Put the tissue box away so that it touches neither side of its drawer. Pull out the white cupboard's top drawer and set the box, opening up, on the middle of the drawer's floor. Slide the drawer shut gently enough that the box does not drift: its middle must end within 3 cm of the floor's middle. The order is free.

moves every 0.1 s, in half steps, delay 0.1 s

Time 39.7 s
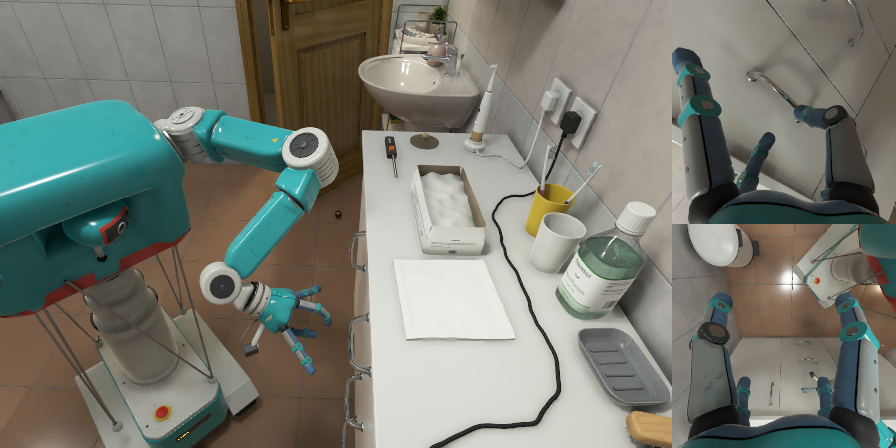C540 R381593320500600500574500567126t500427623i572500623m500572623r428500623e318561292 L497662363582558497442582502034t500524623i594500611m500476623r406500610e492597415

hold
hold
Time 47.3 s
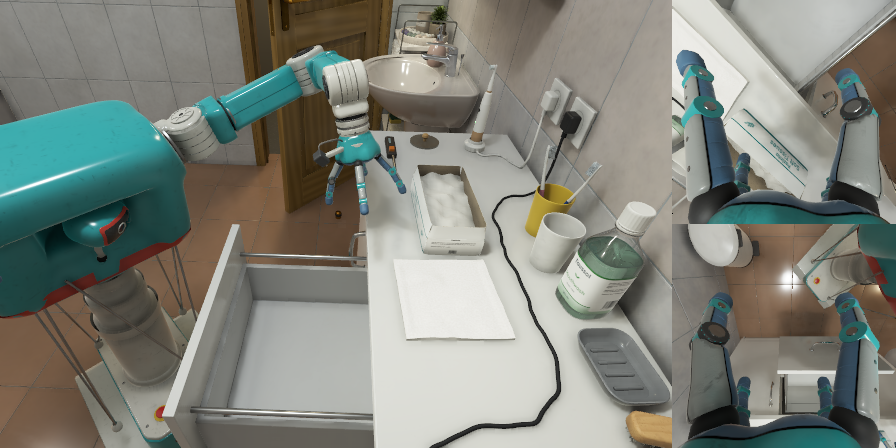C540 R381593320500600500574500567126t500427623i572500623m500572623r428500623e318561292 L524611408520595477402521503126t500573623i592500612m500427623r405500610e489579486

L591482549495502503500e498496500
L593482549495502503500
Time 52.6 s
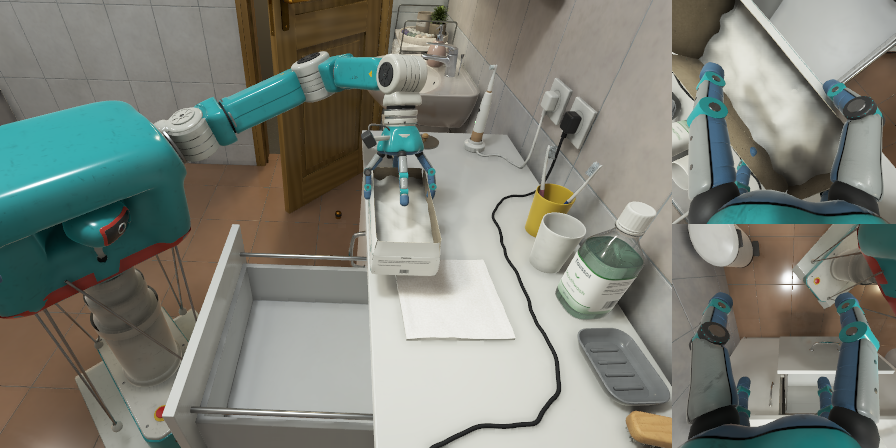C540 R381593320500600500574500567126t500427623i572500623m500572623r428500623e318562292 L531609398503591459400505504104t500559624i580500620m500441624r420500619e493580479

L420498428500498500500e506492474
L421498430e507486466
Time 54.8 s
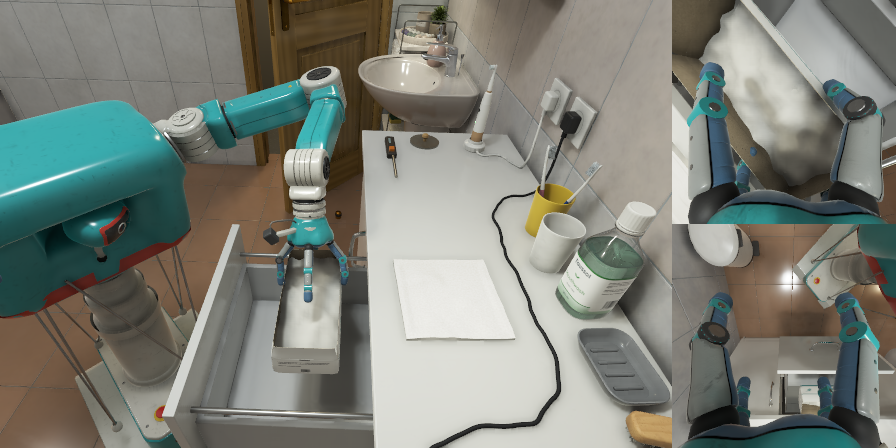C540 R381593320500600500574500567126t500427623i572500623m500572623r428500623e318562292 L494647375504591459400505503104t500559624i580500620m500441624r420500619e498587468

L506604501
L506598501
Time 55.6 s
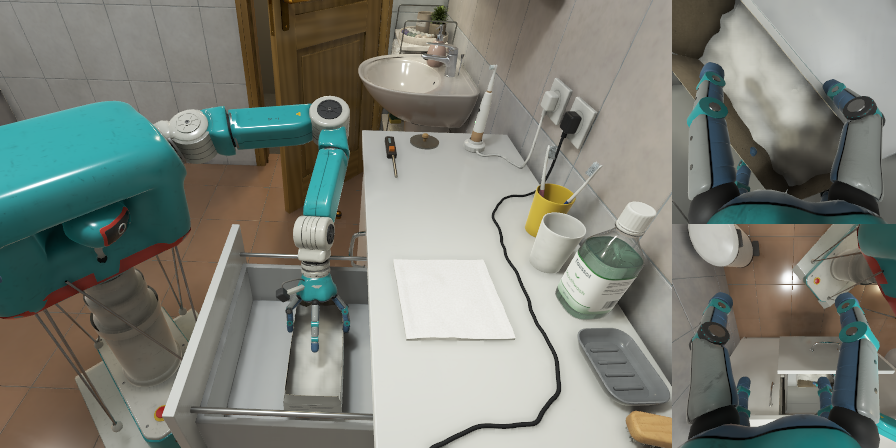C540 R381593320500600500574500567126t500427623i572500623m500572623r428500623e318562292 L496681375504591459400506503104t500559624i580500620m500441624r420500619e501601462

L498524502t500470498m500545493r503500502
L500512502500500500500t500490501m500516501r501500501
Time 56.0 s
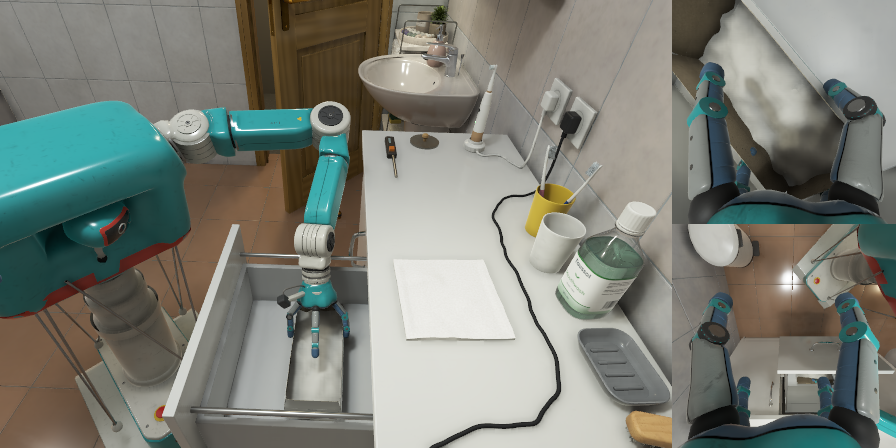C540 R381593320500600500574500567126t500427623i572500623m500572623r428500623e318562292 L496684375503591459400505503108t500561624i580500620m500440624r419500619e501603462

Lt500502500m500497500
Lt500503500m500497501
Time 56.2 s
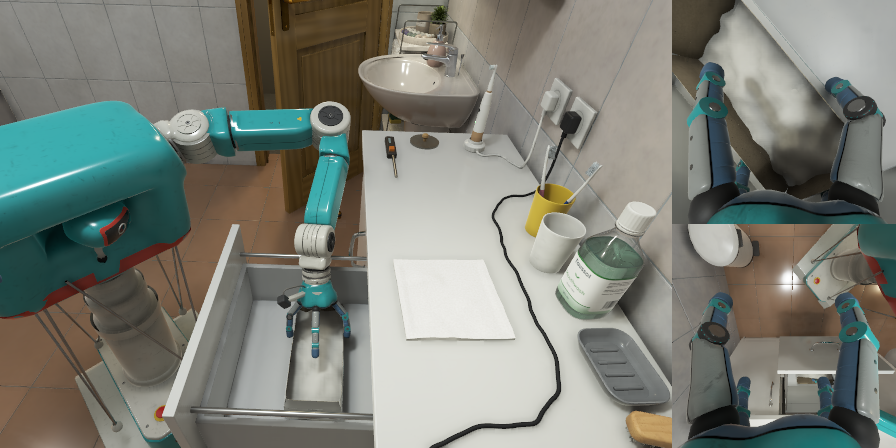C540 R381593320500600500574500567126t500427623i572500623m500572623r428500623e318562292 L496684375503591459400505503112t500563624i580500620m500437624r419500619e501603462

Lt500510500i508500495m500491500r495500497
Lt500511499i512500492r491500495
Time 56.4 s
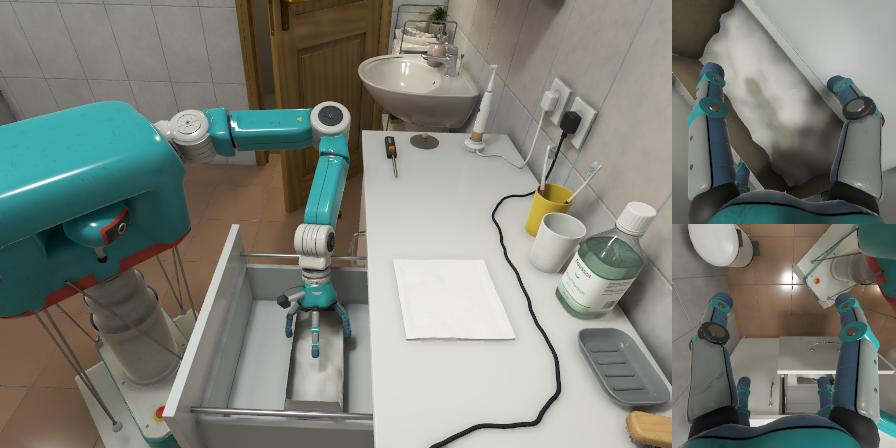C540 R381593320500600500574500567126t500427623i572500623m500572623r428500623e318562292 L496684375503591459400505503119t500567624i581500620m500434625r419500618e501603462

Lt500507499i513500491m500494499r486500491
L498494500t500501500
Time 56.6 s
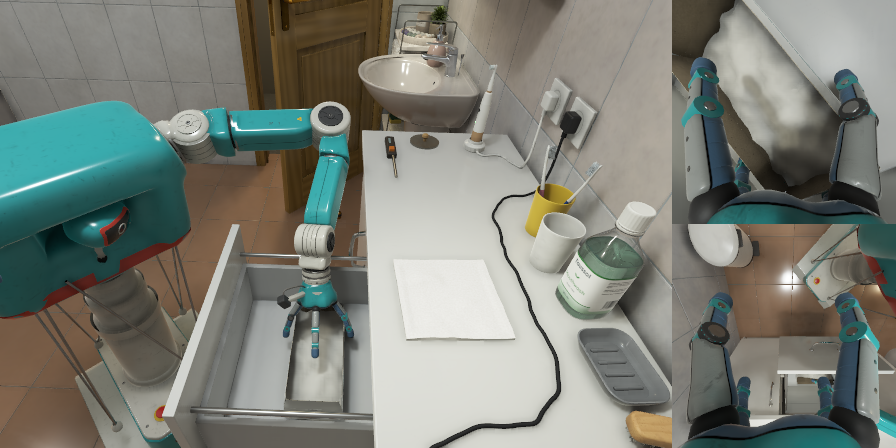C540 R381593320500600500574500567126t500427623i572500623m500572623r428500623e318562292 L496684375504591459400505503126t500574623i589500614m500429624r411500614e501603462

L498484500t500499500i506500495m500499499r493500495
L498470500i504500496r497500497
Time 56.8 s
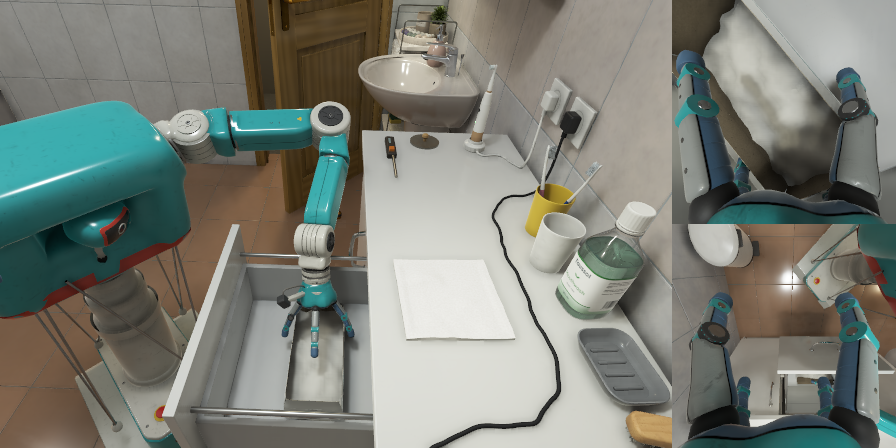C540 R381593320500600500574500567126t500427623i572500623m500572623r428500623e318562292 L496683375504591459400505503126t500573623i593500611m500428624r406500610e501603462

L500454502
L500440502
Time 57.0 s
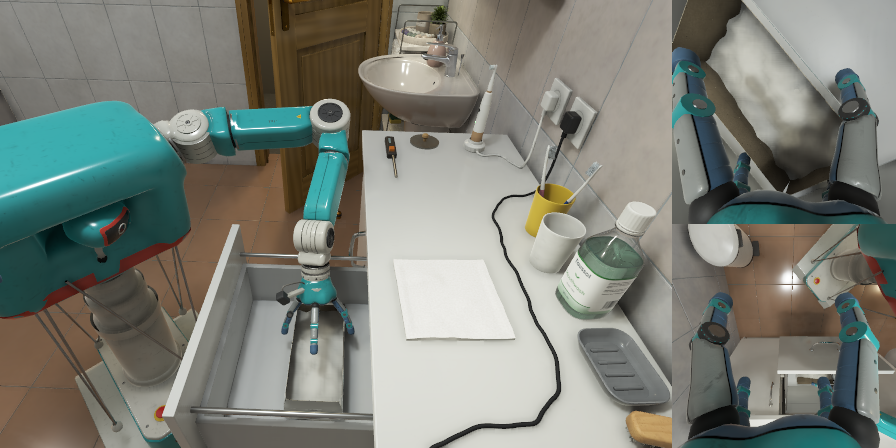C540 R381593320500600500574500567126t500427623i572500623m500572623r428500623e318562292 L496679375504591459400505503126t500573623i595500609m500428623r406500610e501601463

L494428501r497500497
L490418502r497500497
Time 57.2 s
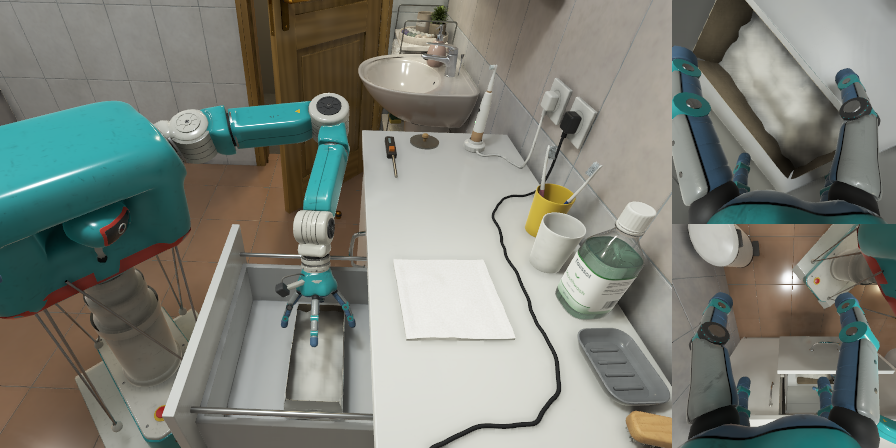C540 R381593320500600500574500567126t500427623i572500623m500572623r428500623e318562292 L495671375504591459400505503126t500573623i596500609m500428623r407500612e500597465

L488408501
L486402501r497500497
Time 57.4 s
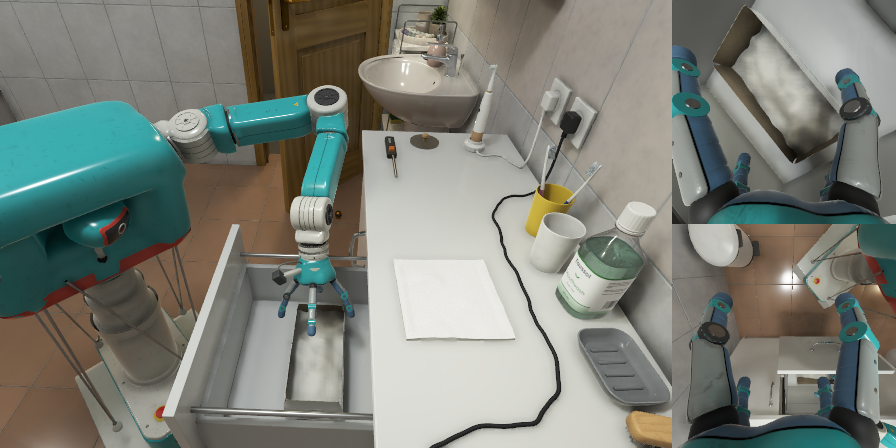C540 R381593320500600500574500567126t500427623i572500623m500572623r428500623e318562292 L494662375504591459400506503126t500573623i596500608m500428623r407500611e499593467

L484398502e490458510
L482396502e489458507
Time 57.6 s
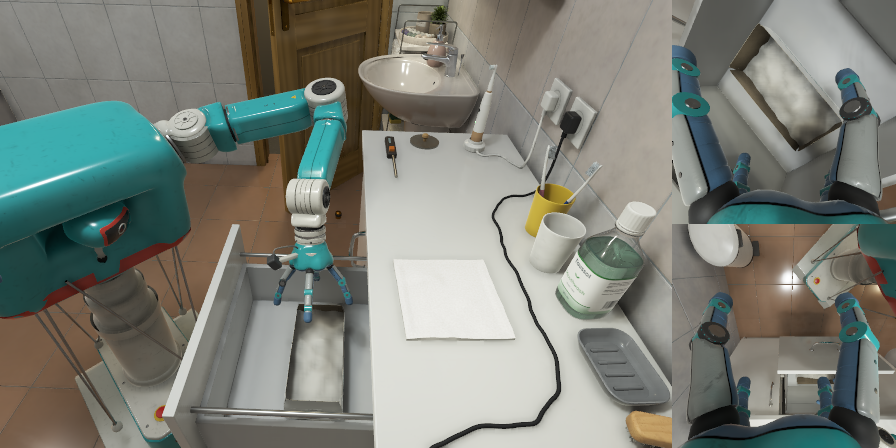C540 R381593320500600500574500567126t500427623i572500623m500572623r428500623e318562292 L493651375504591459400505503126t500573623i596500608m500428623r407500612e498589468

L482398502e489460507
L484402503
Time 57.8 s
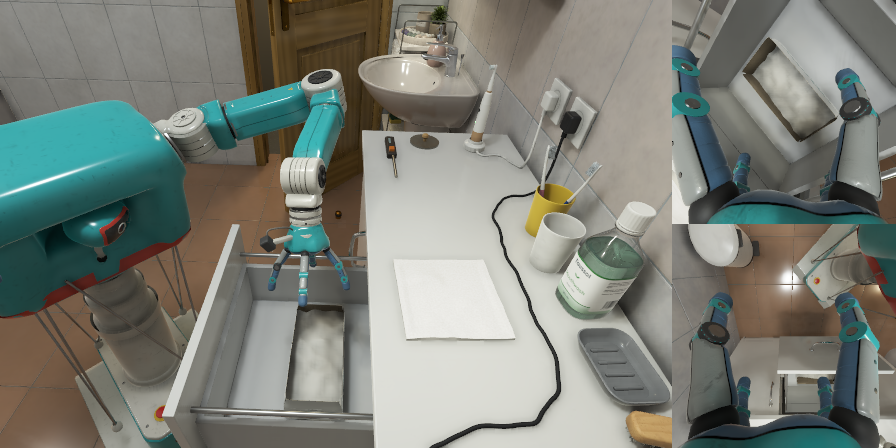C540 R381593320500600500574500567126t500427623i572500623m500572623r428500623e318561292 L491640375504591459400505503126t500573623i596500608m500428623r407500612e497584469

L486410503
L488424503
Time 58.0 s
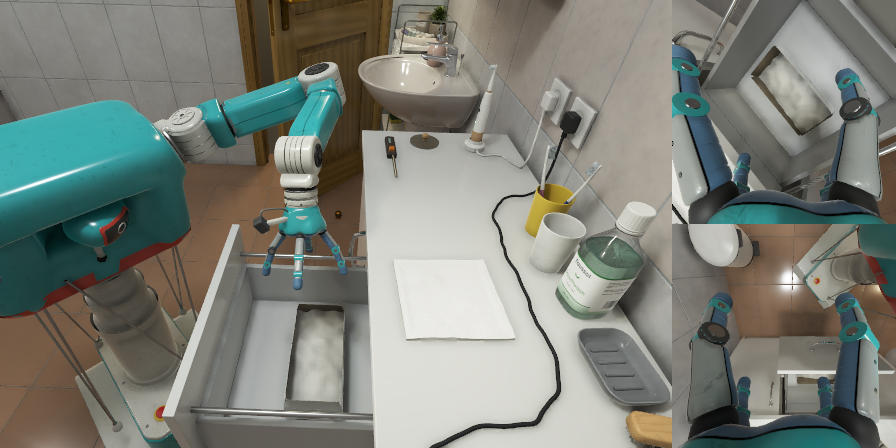C540 R381593320500600500574500567126t500427623i572500623m500572623r428500623e318561292 L489630375504591459400505503126t500573623i596500608m500428623r407500612e496581469

L492446500
L494464499
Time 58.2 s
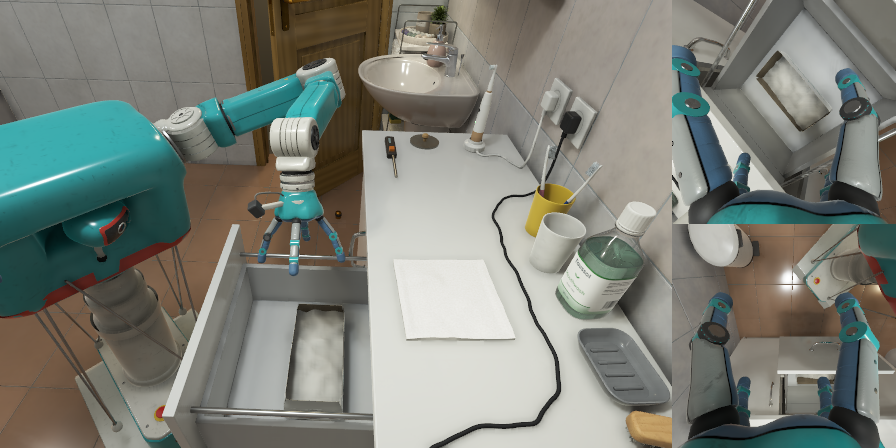C540 R381593320500600500574500567126t500427623i572500623m500572623r428500623e318561292 L489624375504591459400505503126t500573623i596500608m500428623r407500612e496579469

L496482501
hold
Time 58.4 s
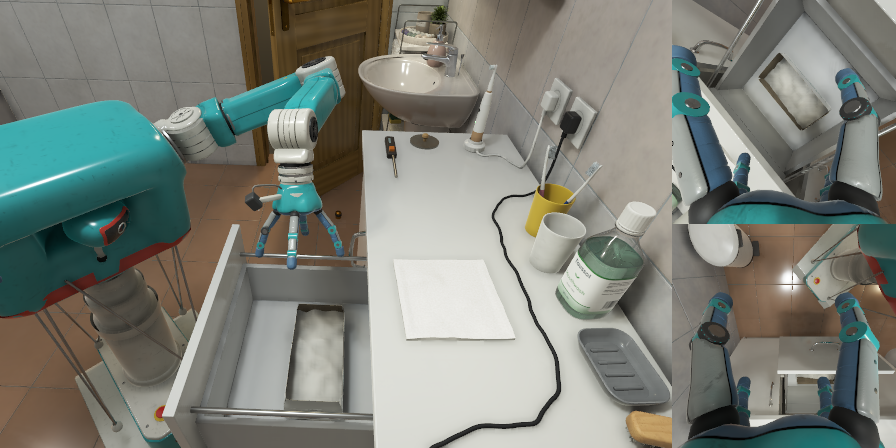C540 R381593320500600500574500567126t500427623i572500623m500572623r428500623e318561292 L488622375504591459400505503126t500573623i596500608m500428623r407500612e496579469

hold
hold
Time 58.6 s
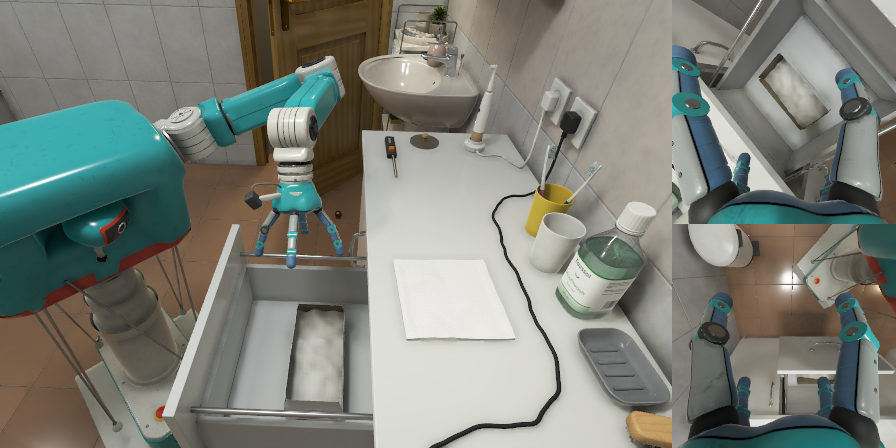C540 R381593320500600500574500567126t500427623i572500623m500572623r428500623e318561292 L488622375504591459400505503126t500573623i596500608m500428623r407500612e496579469

hold
hold
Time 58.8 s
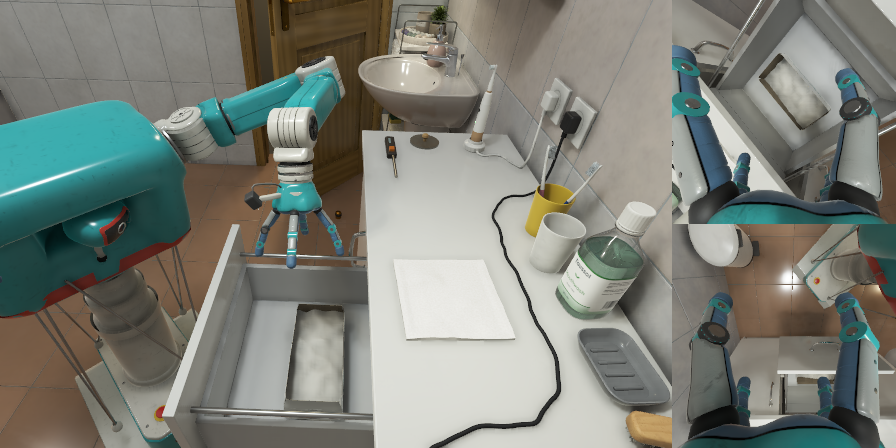C540 R381593320500600500574500567126t500427623i572500623m500572623r428500623e318561292 L488622375504591459400505503126t500573623i596500608m500428623r407500612e496579469

L500498500
hold
